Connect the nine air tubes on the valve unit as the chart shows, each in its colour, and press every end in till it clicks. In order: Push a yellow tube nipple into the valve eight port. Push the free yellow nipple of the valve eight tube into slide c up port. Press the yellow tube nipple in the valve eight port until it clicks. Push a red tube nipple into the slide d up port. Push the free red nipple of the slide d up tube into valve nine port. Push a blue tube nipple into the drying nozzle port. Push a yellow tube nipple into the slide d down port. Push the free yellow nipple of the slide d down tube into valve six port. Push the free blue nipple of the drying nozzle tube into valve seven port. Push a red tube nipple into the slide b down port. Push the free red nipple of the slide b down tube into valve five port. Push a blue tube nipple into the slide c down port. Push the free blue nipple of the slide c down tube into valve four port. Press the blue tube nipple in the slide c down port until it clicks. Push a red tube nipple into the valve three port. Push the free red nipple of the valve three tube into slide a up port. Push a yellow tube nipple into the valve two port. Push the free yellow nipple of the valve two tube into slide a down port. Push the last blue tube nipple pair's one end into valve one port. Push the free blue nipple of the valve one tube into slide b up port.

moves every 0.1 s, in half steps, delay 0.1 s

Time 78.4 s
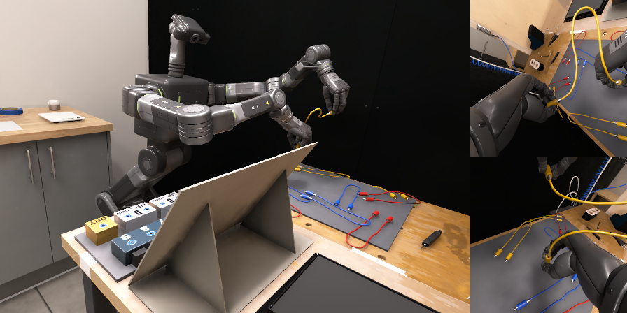C519 R566573507511594533598495482006t516535624i523553624m506557625r490543556l478542551e476545447 L598540519521597513457497590009t515466624i524443626m506442625r490458556l478458551e550528596

R450486469494500504500t499512496 L506610492492512514500e506562514
R450486471494498504500t498507498i500499500m499493497 L506614492492512514500
R454484473 L508610492492512514500
R456488473496500502500i500498499 L508614492492512514500
R458490474496500504500 L506614492492510512500
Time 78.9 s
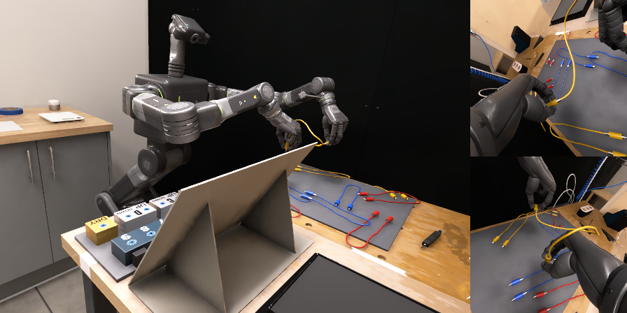C519 R553569499509595529598496482006t515535624i523554625m506557626r490543556l478542551e467543439 L600569517509599505468498595009t515466624i524443626m506442625r490458556l478458551e551545600

R464490478496500504500 L506612492494510512500
R468490480496500502500e480486486 L504606494494508510500
R472490484496500500500t501510497i499497499 L502594496496506506500
R476492486496500502500 L500578498
R478492488 L500558500t502486495m500504498
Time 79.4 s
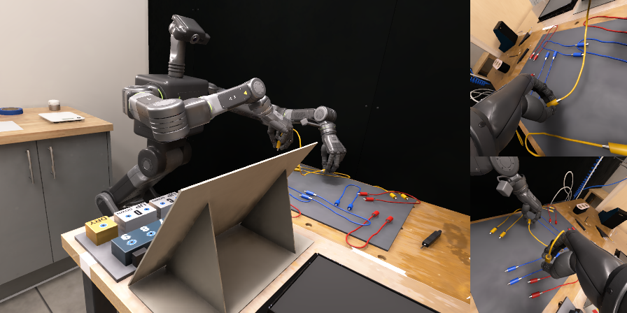C519 R545568494507597525598497482006t515535624i523553624m506557626r490543556l478542551e460541434 L601597515500600500475500597009t515466624i524443626m506442625r490458556l478458551e549560599

R484494490 L498540500500500500500t501492498i499505498m500502499
R490496496 Lt500499500i500501500m500501500
L498500500t500501500i500499500m500499500
R498498500 L498492502t500501500i500498500m500499500e502490500
L498478502t500502500i500498500m500498500
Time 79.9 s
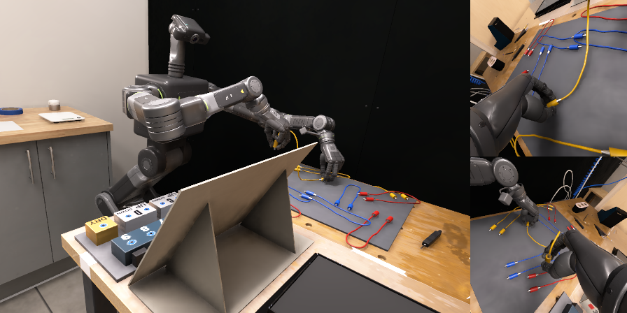C519 R543567492506597524598498482006t516535624i523553624m506557626r490543556l478542551e458540433 L601604515500600500475500597012t515468625i524442626m507441625r490458556l478458551e548564598

L498450500t500503500i500497500m500497500
L496424500500496496500t500504500i500496500m500496500r500500501l500500501
L490406498504490488500t500508500i499489499m500491500r500500503l501502503
R504484502498500500500 L484414496508484482500t500507500i500490499m500491500r500501503l500501503
R518460502 L482434492508482478500r500502506l500502505
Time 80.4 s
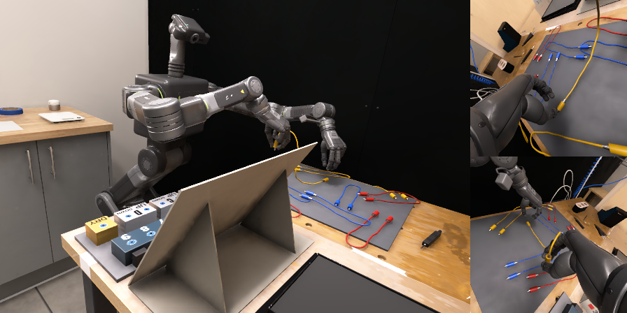C519 R543567492506597524598498482006t516535624i523553624m506557626r490543556l478542551e458540433 L600588515505600502470500595026t515474625i524433626m507433625r490458558l479459553e550558600

R534434502496500500500 L484458494508482480500i500497500
R546418503496500502500 L488470496506486484500r500500504l500500503
R548412503496500502500 L492480498504490490500r500500502l501500502
R546414503496500502500 Lr500500502
R540420502496500500500 L496496500
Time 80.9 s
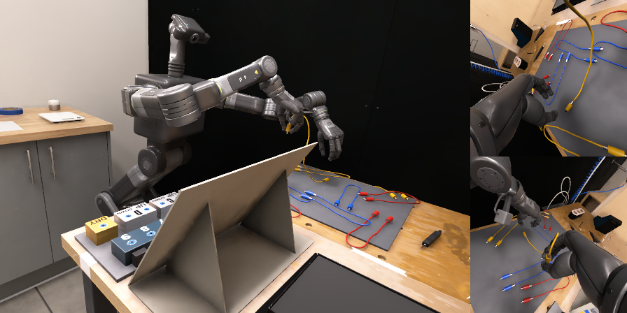C519 R553549492505598522598499482005t516535624i523553624m506557626r490543556l478542551e466531439 L598579514518598508458500591034t515477624i524428625m507429625r490459564l478460558e551553601

R536428502496500500500e528454538 Lr500500501l500500501
R532432500496500500500e526454536 Lr500500501
R526440498496500500500e524460538
R522444494e518466534 Le500494500
R518448490498500500500
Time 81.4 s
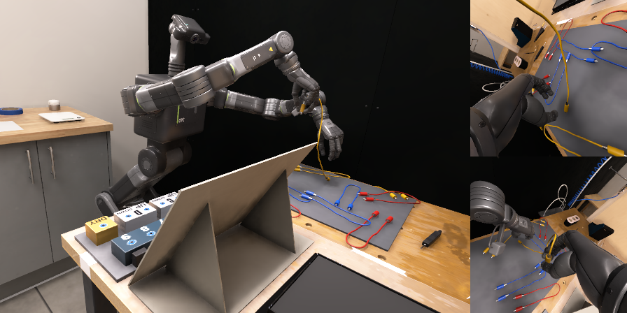C519 R562533492503598518598500482005t516535624i523553624m506557626r490543556l478542551e474520449 L598579514518598508458500591034t515478624i524428625m507429625r490460566l478461559e551553601

R510452486498500500500
R498464480
R488476472
R480488470
R476494472
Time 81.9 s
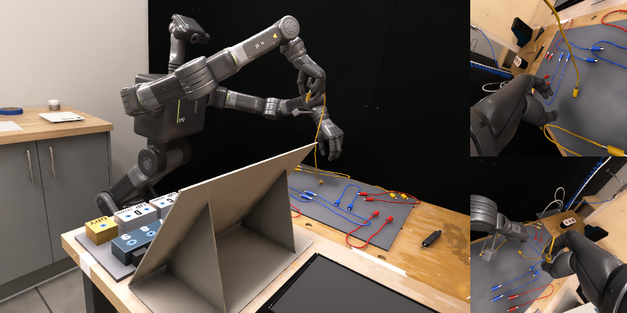C519 R563524487503598517598500482005t516535624i523553624m506557626r490543556l478542551e475514452 L598579514518598508458500591034t515478624i524428625m507429625r490460566l478461559e551552601

R476496476498500500500
R478498478
R482498480
R484498484
R490498492
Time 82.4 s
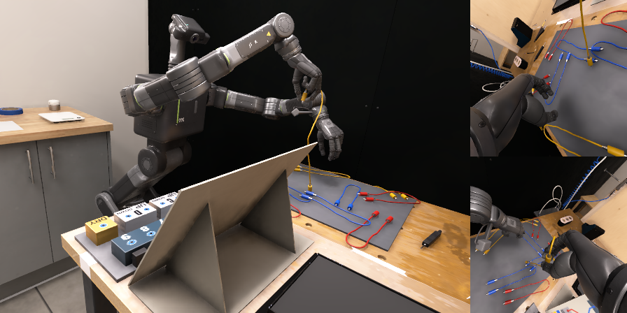C519 R558523481503599517598500482005t516535624i523553624m506557626r490543556l478542551e471515447 L598579514518598508458500591034t515478624i524428625m507429625r490460566l478461559e551552601

hold
hold
hold
hold
R498498500 L496496498
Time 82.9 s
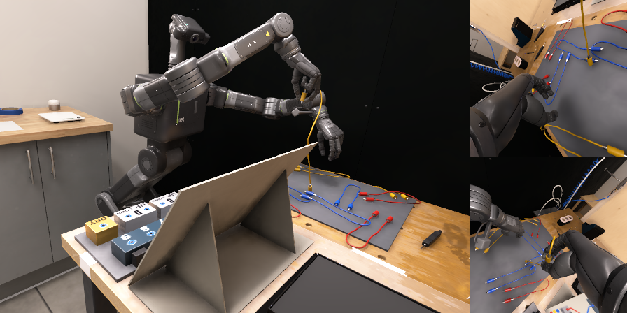C519 R557524480503599517598500482005t516535624i523553624m506557626r490543556l478542551e470515447 L598579514518598508458500591034t515478624i524428625m507429625r490460566l478461559e551552601

hold
hold
hold
L492502488496492504500
L484508478490482510500
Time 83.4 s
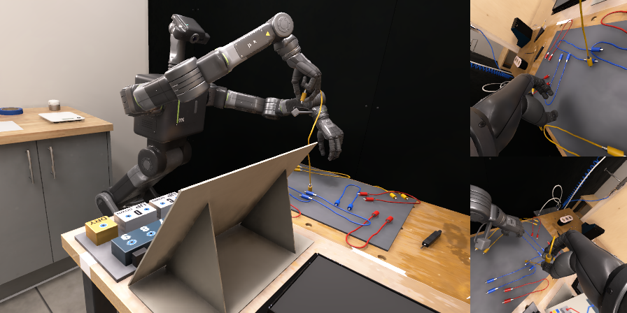C519 R558524480503599517598500482005t516535624i523553624m506557626r490543556l478542551e470515447 L598579513518598508458500591034t515478624i524428625m507429625r490460566l478461559e551552601

L478514468486476516500
L476514466484472518500
L474516462482472518500
L474516464482472518500
L474518464482472520500
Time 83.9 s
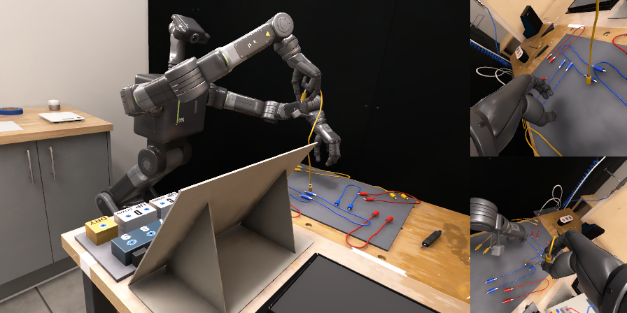C519 R558524480503599517598500482005t516535624i523553624m506557626r490543556l478542551e470515447 L592583504503600498439504579034t515478624i524428625m507429625r490460566l478461559e550556597

L476516464484472518500
L474518464484470518500
L472520462484472518500
L472524462486476516500e492520482
L474526462488480514500
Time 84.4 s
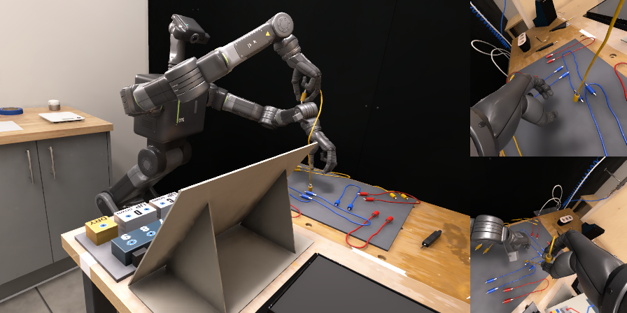C519 R557524480503599517598500482005t516535624i523553624m506557626r490543556l478542551e470515447 L585589494488598482421501561034t515478624i524428625m507429625r490460566l478461559e548562592

L476526468492488508500
L478526472
L488516484
L494506494
hold
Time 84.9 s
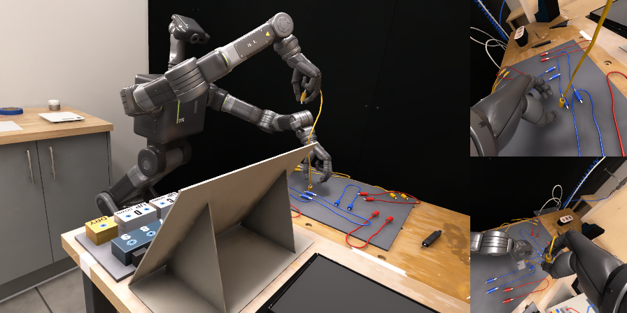C519 R557524480503599517598500482005t516535624i523553624m506557626r490543556l478542551e470515447 L580595487485596477416500555034t515478624i524428625m507429625r490460566l478461559e546566587

hold
hold
hold
L486504484496494498500t500498500i500502500m500502500
L476510470492488496500t501495499
L476522470492490496500t500499500
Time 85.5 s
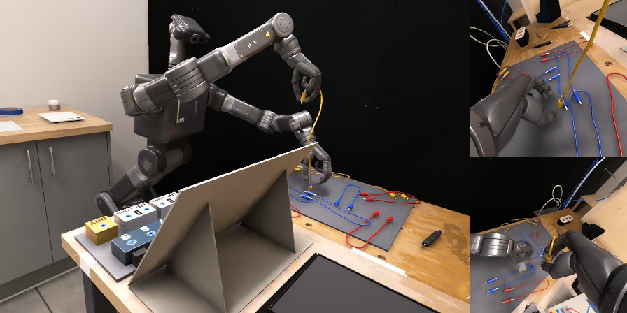C519 R558524480503599517598500482005t516535624i523553624m506557626r490543556l478542551e470515447 L579595485486596475415502553032t515477624i524429625m507430625r490460566l478461559e546566586

L488526484i500501500
L494522494
hold
hold
Lt500497500i500503500m500503500
Lt500495500i500505500m500505500
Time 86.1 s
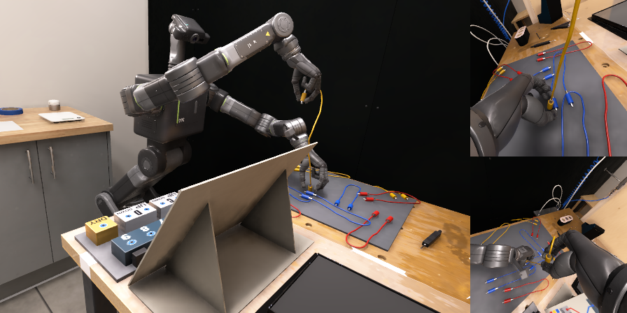C519 R558524480503599517598500482005t516535624i523553624m506557626r490543556l478542551e470515447 L576600481488595472413504550030t515476624i524431625m507431625r490460566l478461559e544570584

Lt500495500i500505500
Lt500495500i500505500m500505500
Lt500496500i500505500m500505500
Lt500496500i500505500m500505500
Lt500495500i500505500m500505500
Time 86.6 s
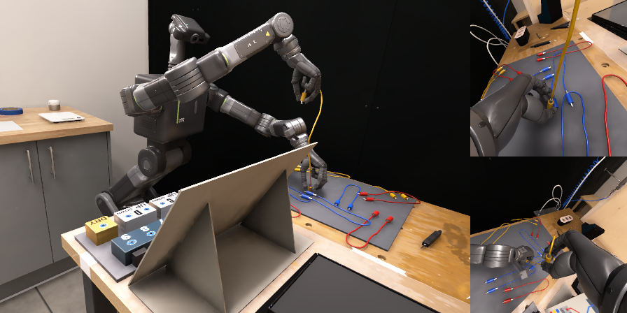C519 R557524480503599517598500482005t516535624i523553624m506557626r490543556l478542551e470515447 L576600481488595472413504550016t515469624i524438625m507438625r490460566l478461559e544570584

Lt500495500i500504500m500505500
Lt500499500i500501500m499501500
Lt500494498i499502499m499502499r500500499
Lt501488496i499505498m499505497r500500497l500500497
Lt501487495m500506497l501500497
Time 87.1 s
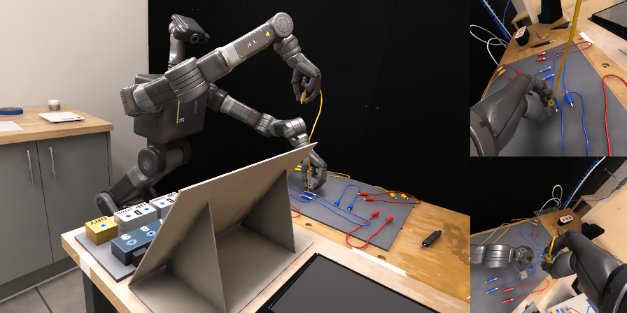C519 R557524480503599517598500482005t516535624i523553624m506557626r490543556l478542551e470515447 L576600482489595472413504550010t515466625i524442626m506441626r490460566l478461559e544570584

Li499506498m500506497r500500497
Lt500488496i499507498m500508497r500500497l501499498
Ll500500498
Lr500500497l500500498
Lt500487496l500500498
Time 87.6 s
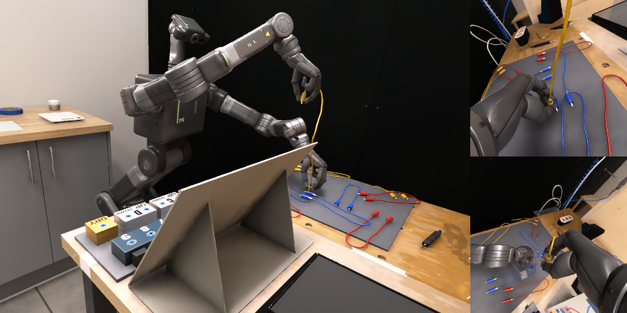C519 R557524480503599517598500482005t516535624i523553624m506557626r490543556l478542551e470515447 L576600482488595472413504550006t516464624i524444625m506442625r490460561l479460555e544570584

R496498500 L498494500r500499497l500499498
R484502496498498500500 L498468500
R470508490496496500500 L498436504r500499498l500499498
R456512485492496500500 L492412520502504496500e516458512
R446516483490496500500 L482410542506508494500e520454530
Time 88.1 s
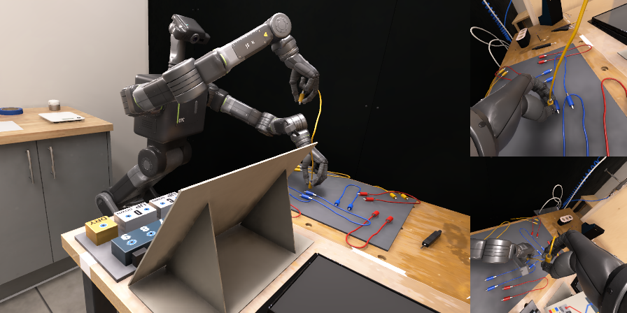C519 R555525479503599515599500484005t516535624i523553624m506557626r490543556l478542551e468516445 L577594482489595472413504550006t516464624i524444625m506442625r490459558l478459552e545568584

R442516483490494500500 L477416564510512492500r499499499l500499499
R442518481488492502500e456508467 L473426578512516492500
R442518483488492502500t500511497i499496499 L471436584514518490500
R440520485488492502500t500509497 L469440586516520490500
R438522491488492502500 L463438586516520488500
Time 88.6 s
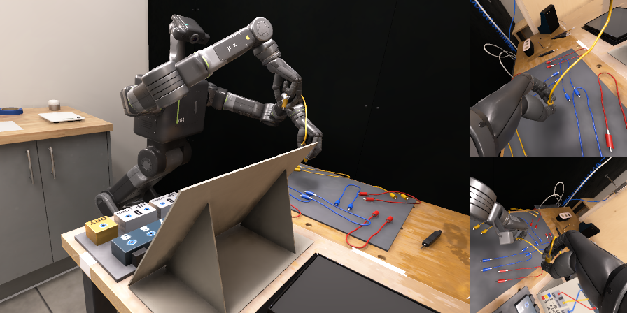C519 R541530474502600506599499489005t516535624i523553625m506557626r490543556l478542551e457519436 L571575497493598481420506559006t516464624i524444625m506442625r490458556l478458551e550558596

R438524497486492502500t500510496 L459436582516520488500
R440524507484492502500t500512496i500496498m500492497 L451436577518520488500
R444524513484492502500i500495498 L447432573518522488500
R452524517486492502500t500513496 L439430563520524488500e502448528
R458522518488492502500m500491496 L437430557520522488500t499488496r500499499
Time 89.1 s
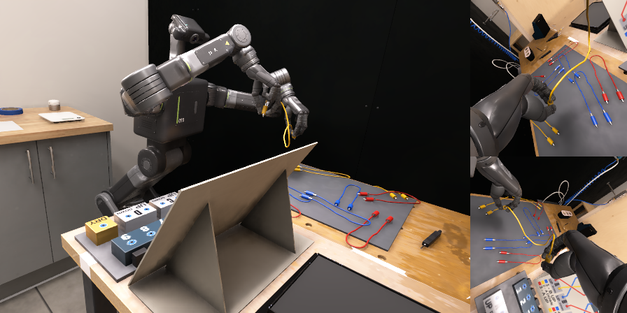C519 R526536473501600493600499496005t516535624i523552624m506557626r490543556l478542551e448522430 L561559518503600495432506573006t516464624i524444625m506442625r490458556l478458551e551549608

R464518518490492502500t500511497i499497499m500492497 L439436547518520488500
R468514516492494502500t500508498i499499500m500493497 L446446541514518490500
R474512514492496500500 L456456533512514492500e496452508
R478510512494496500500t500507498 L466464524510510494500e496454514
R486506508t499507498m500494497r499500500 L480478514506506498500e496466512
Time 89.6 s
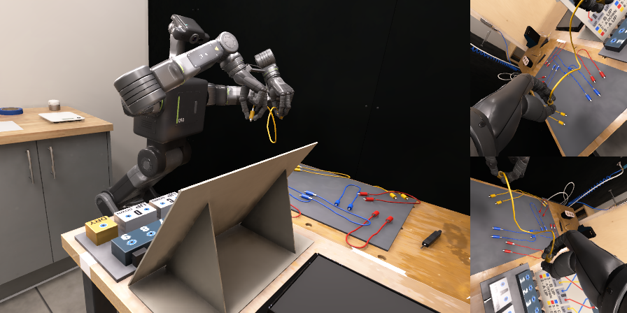C519 R517541477501599484600500502005t517535624i523552625m506557626r490543556l478542551e444523429 L547545530513599507445502584006t515464624i524444625m506442625r490457555l478458551e551536612

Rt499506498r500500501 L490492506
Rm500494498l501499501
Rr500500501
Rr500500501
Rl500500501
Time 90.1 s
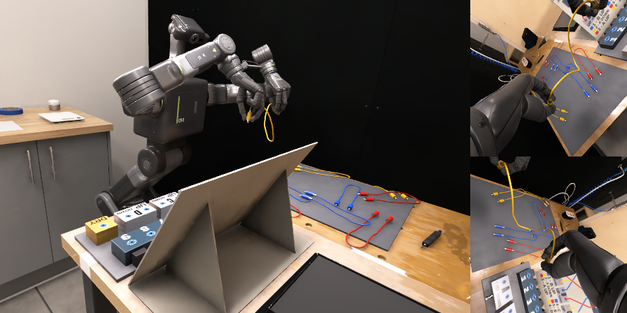C519 R516542477500599483600500503005t517535624i523552624m507557626r490543557l478541552e444523428 L545542532514599509448500585006t515464624i524444625m506442625r490457555l478458551e550532613

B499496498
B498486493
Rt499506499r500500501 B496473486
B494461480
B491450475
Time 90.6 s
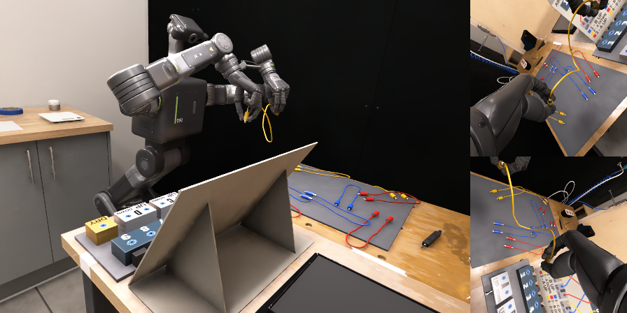C519 R512542473500598482600500501005t517535624i523552624m507557626r490542558l478541553e438523424 L542542527514599508449500586006t515464624i524444625m506442625r490457555l478458551e548532606

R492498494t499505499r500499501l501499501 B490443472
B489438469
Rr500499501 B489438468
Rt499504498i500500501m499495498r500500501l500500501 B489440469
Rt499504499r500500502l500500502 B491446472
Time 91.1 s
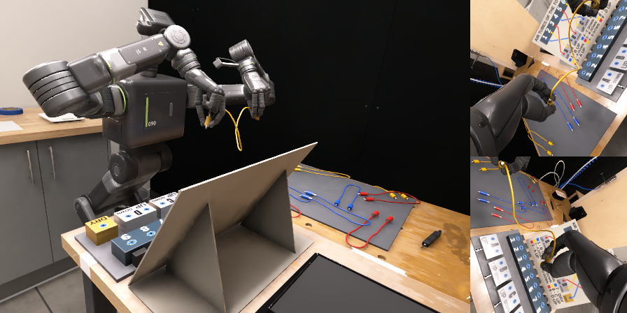C519 R483542441498599483600500491005t517534625i523551624m507557626r490541559l479540554e406523402 L519542492515599507458500591006t515464624i524444625m506442625r490457555l478458551e534532572

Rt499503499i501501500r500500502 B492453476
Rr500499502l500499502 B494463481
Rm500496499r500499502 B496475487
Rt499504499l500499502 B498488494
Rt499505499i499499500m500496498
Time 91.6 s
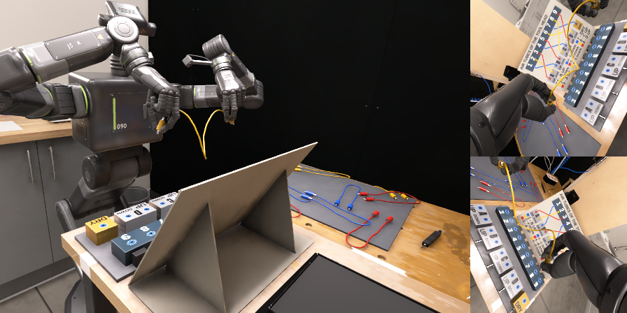C519 R459542420497599484598500483006t516533625i524553625m506556626r490541562l478539556e380523387 L498542467516598506466500594006t515464624i524444625m506442625r490457555l478458551e521532547

Rl501500500
hold
Rt499504499
hold
Rt499503499r500500501l500500501
